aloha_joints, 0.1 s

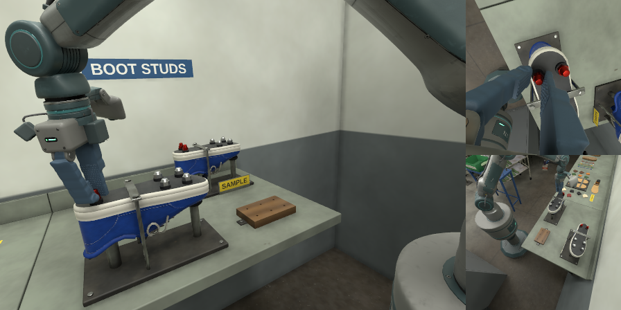R joints -35 38 75 -9 65 171, 585 346 191, 10 -9 -99, 73 -67 14, 21. Torso joints 135. Camera 88 420 353, 74 -63 -25, -66 -75 -7
[-0.610, 0.671, 1.313, -0.150, 1.129, 2.981, 0.23, 0.135]

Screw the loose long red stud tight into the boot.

[-0.609, 0.663, 1.320, -0.148, 1.119, 2.892, 0.23, 0.135]
